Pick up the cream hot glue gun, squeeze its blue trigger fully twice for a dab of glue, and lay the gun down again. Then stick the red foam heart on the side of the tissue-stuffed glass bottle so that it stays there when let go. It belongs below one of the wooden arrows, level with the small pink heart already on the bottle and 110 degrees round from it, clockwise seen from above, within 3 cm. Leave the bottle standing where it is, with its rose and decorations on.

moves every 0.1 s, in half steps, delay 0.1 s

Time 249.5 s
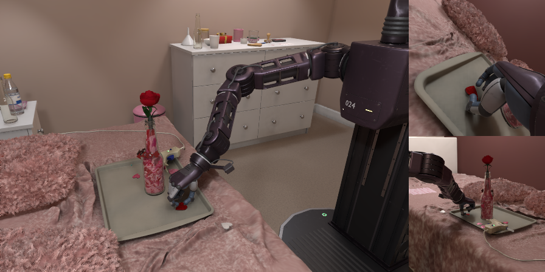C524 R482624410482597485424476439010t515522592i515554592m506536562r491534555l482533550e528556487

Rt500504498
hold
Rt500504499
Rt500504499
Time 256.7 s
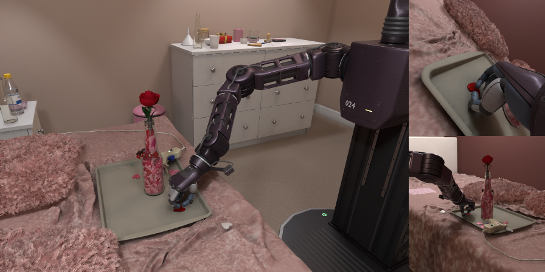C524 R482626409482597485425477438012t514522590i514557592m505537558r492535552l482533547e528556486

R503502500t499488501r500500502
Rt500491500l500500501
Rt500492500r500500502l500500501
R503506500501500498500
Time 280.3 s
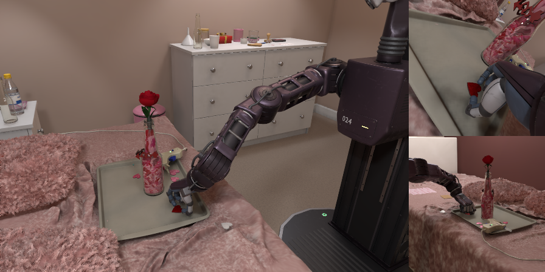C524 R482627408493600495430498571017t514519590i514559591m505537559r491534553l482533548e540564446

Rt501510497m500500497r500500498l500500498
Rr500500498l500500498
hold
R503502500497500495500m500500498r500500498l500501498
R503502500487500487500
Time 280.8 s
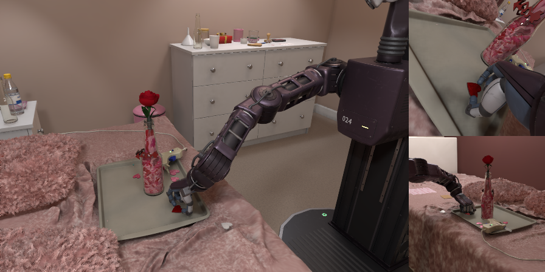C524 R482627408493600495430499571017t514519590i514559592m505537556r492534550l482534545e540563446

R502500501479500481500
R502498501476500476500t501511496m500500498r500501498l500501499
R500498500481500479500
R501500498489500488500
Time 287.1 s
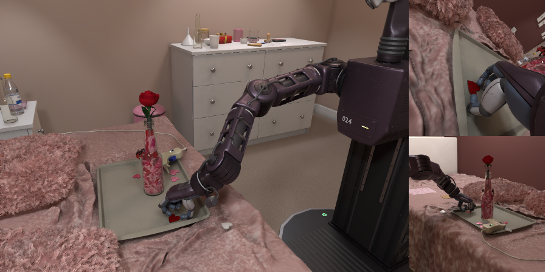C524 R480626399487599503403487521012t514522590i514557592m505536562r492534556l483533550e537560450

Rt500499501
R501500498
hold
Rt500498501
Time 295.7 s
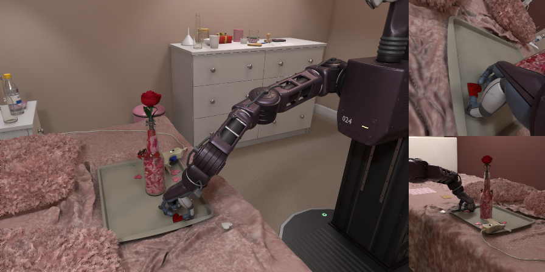C524 R482626399509600497406510533017t514519591i514559590m506537554r492535548l482534544e540564446

hold
R500500500498498496500
hold
hold
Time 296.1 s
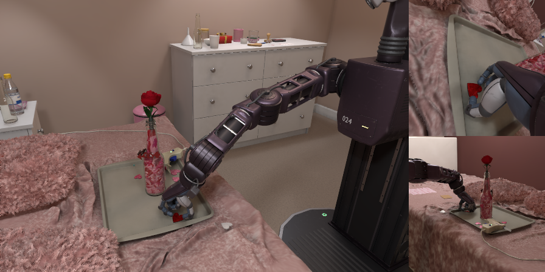C524 R482626399514599495407515533017t514518591i514559590m506537554r492535548l482534544e541565445

R503500500t499504498i500498500
R503498500t500501499i500499500
R503496500t500499500i500501500
R503494500502500501500t500497500i500502500
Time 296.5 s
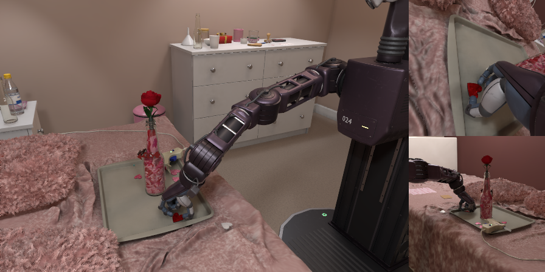C524 R482626399514599495407515532017t514519591i514559590m506537554r492535548l482534544e540564446

R503490500504500511500
R504490498508500519500m500500503r500499503l500500502
R504490501508500522500i500501501m500500505l500499503
R504492498506500521500m500499506l500499502
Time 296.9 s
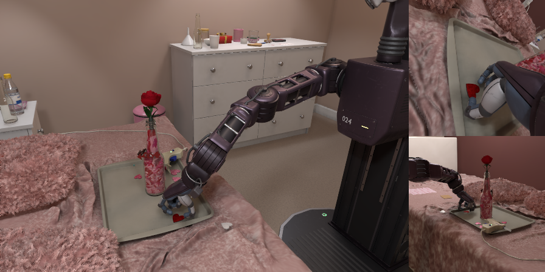C524 R482625399506600498406506533021t514516591i514561590m506537556r492534549l482534545e538563448

R503494500t500501500m500500505r500500502l501498503
hold
Rr500500502l501499502
hold
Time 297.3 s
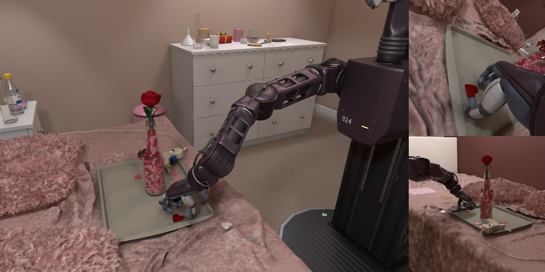C524 R482624399499600500406499533020t514517591i514562591m506537562r492534553l482532548e538562449

Rm500500501r500500502l500500501
R501496498e500508503
Rr500500502e497510503
Rl500501501e495510506
Re495510506
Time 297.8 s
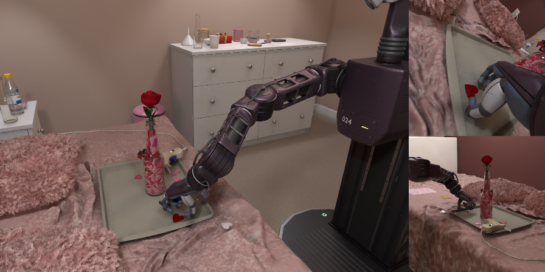C524 R482624399499600500406499533020t514517591i514562591m506537562r492534555l482532549e537563449

Re494512508
Re494514508
Re495514506
R502498501e495512506
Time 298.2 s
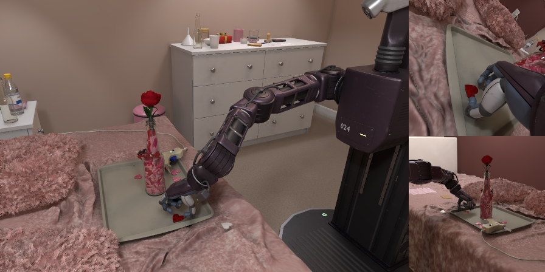C524 R482624399499600500406499533020t514517591i514562591m506537562r492534555l482533550e536566451

Re496512505
hold
hold
hold
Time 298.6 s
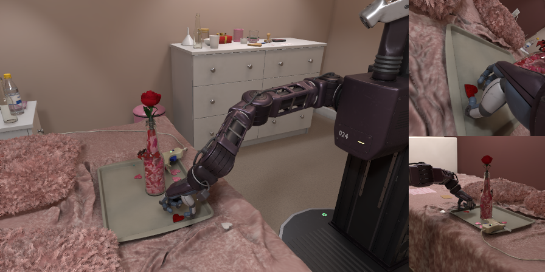C524 R482624399499600500406499533020t514517591i514562591m506537562r492534555l482533550e536568452

hold
R504508498502496501500
R506514499502494501500
R504516501500494500500e497496503
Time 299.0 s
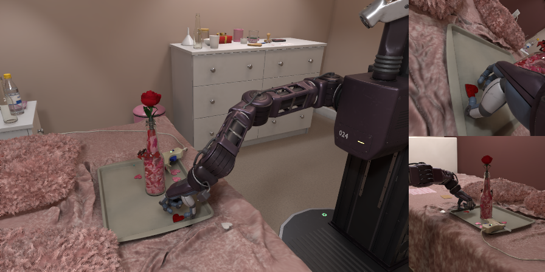C524 R482625399499600501405498531020t514517591i514562591m506537562r492534555l482533550e536568452

R503512500
R501508498t500499500
R501504498
R500504500t500499500i499501500
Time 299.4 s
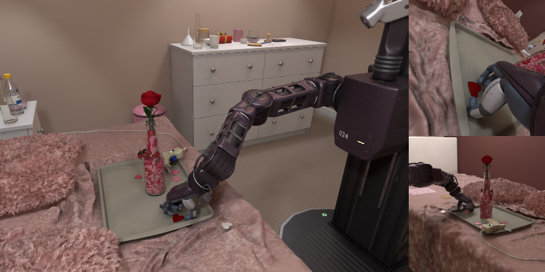C524 R482627399499600500405499530020t513517590i514561591m506537562r492534555l482533550e536568452

R497504500502500501500
hold
R497504500
hold
Ri500501501
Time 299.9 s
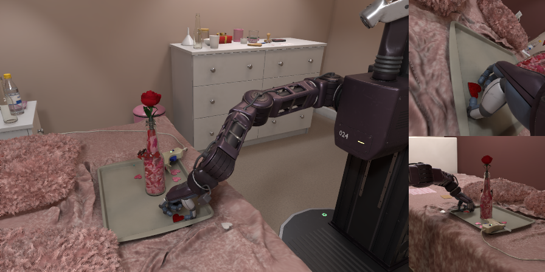C524 R482627399499600501405498530020t513516590i514562591m506537562r492534555l482533550e536568451

hold
Rt501500501
Ri499502502
R499504502
R497504503
R495504503
Ri499503501
R496504502
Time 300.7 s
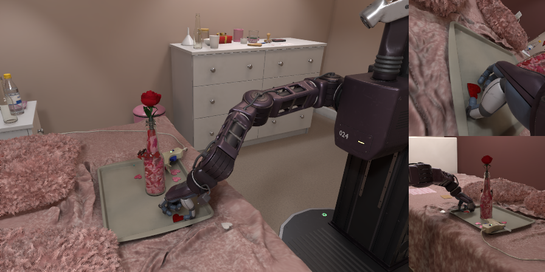C524 R481626399498600501405498530021t514516591i514562592m506537562r492534555l482533550e536568451

hold
hold
hold
hold
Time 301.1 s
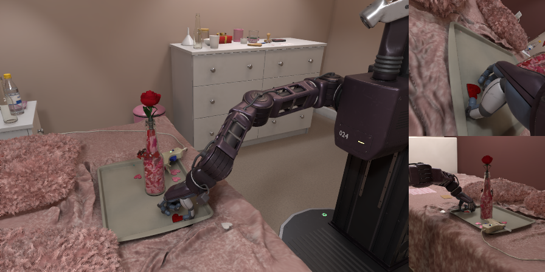C524 R481626400498600501405498530022t514516591i513563592m506537562r492534555l482533550e536568451

hold
R500504503498502493500
R500502503496504486500
R500502503494508482500t501501499
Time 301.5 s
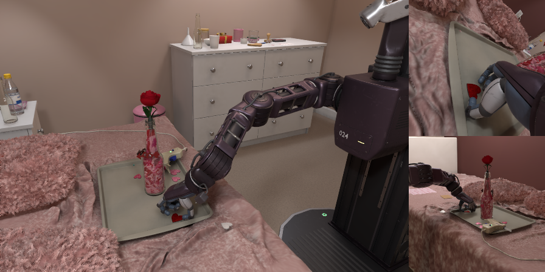C524 R480626400502600499405502531022t514516591i513563591m506537562r492534555l482533550e536568451

R500502503494508482500i500500501
R500502503496506486500t500501499
hold
hold
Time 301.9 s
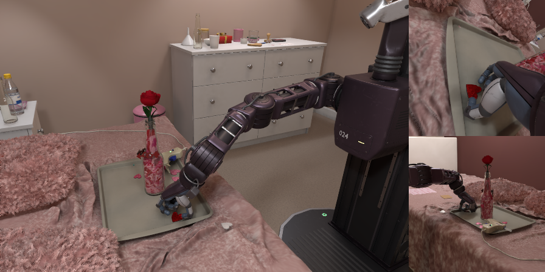C524 R480626400511599496407511534022t514516591i514563591m506537562r492534555l482533550e537569449

Rt499502499
hold
R502504501502500501500
R500502500502498504500
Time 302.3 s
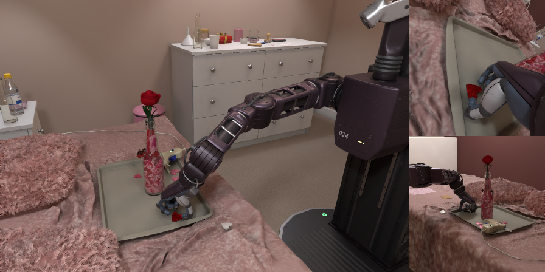C524 R480626400510599496407511534022t514516591i514563591m506537562r492534555l482533550e537569449

R498500499503494505500
R498500499502490507500t499503499
R500498497502484507500
R500498497501482506500
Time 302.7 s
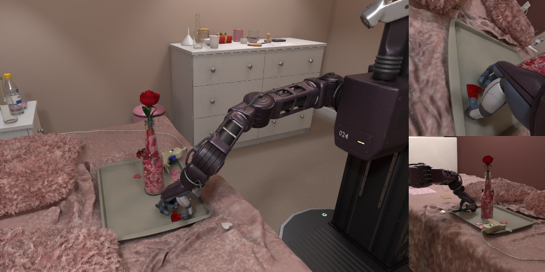C524 R480626400506600498404506528021t513516590i513563592m506537562r492534555l482533550e536568451

R500496497502480504500i500499500
R500496497500480503500
R500496497500484503500
hold
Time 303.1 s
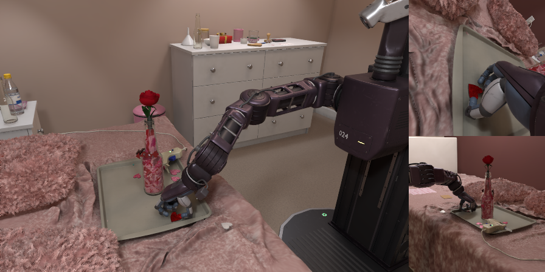C524 R480626399504600500401504516021t513517590i514562592m506537562r492534555l482533550e534568455

R500498500t500502500
Ri500500499
hold
Rr500498500
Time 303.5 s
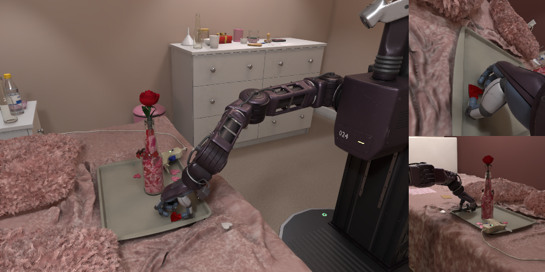C524 R480626399503600500401503515021t513516591i514562591m506537562r492534555l482533550e534568455

Rr499500502
hold
Rr500500502
Rr500500502
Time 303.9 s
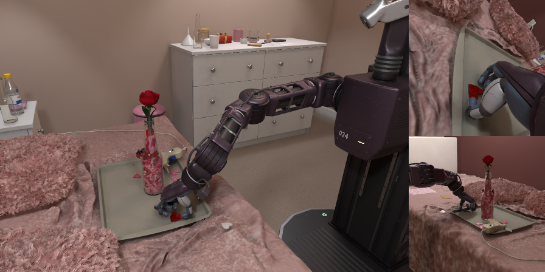C524 R480626399503600500401503515021t513516591i514562591m506537562r491533557l482533550e534568455

Rr500500502
Rr500500502
hold
hold
Rr500500501
hold
hold
Rr500499501
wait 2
Rr500500501
Rr500500501
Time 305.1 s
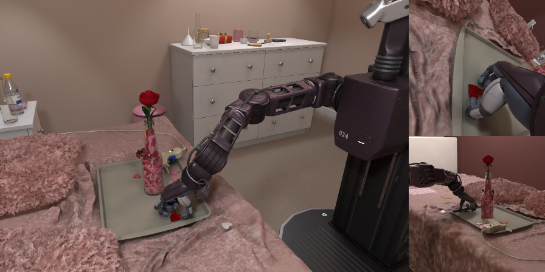C524 R480626399503600500401503515021t513516591i514562591m506537562r492532562l482533550e534568455

hold
Rr500499501
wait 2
Rr500499503
hold
Rr500499503
Rr500499503
Rr500499503
Rr500499503
Rr500499503
Rr500499503
Rr500500504
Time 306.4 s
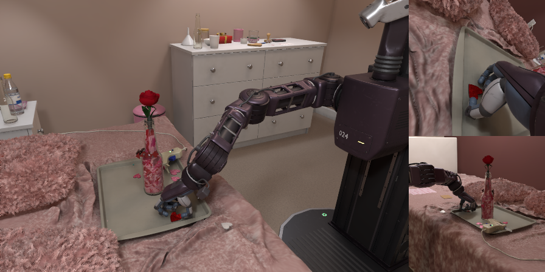C524 R480626399503600500401503515021t513516591i514562591m506537562r492529571l482533550e534568455

Rr500500504
Rr500500504
Rr500500503
Rr500500503
Rr500500503
Rr500500503
Rr500500503
Rr500500503
Rr500500503
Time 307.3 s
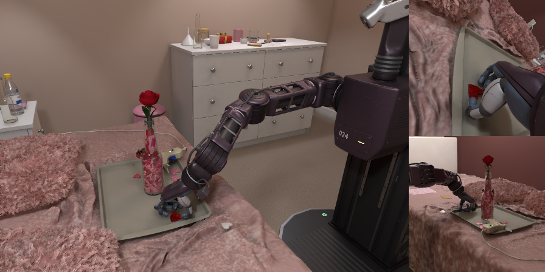C524 R480626399503600500401503515021t513516591i514562591m506537562r492529582l482533550e534568455

Rr500500503
hold
Rr500505506
Rr499505506
Rr499505506
Rr499503504
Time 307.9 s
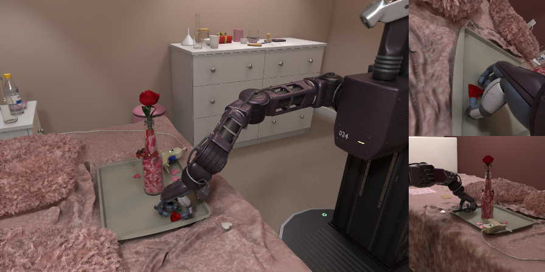C524 R480626399503600500401503515021t513516591i514562591m506537562r491533589l482533550e534568455

Rr500502504
Rr500502503
Rr500502503
hold
